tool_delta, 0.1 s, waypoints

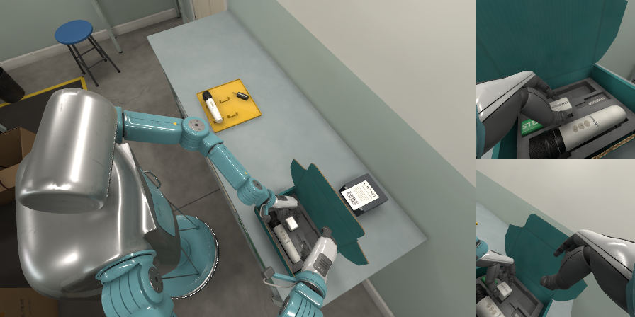R 185 677 111, 13 88 47, 68 -42 60, 34, tips 15 13 124, 15 81 125, 6 44 74. L 164 877 206, 25 83 -49, -89 0 -45, 14, tips 15 -27 124, 15 -67 125, 7 -45 63. Base. Camera 939, -3 88 47, 100 3 0

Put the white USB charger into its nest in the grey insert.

R500500500501500501501t500500500i500500500m500499500 L494500508500499499486t500490498i500509498m500500500 B500500500
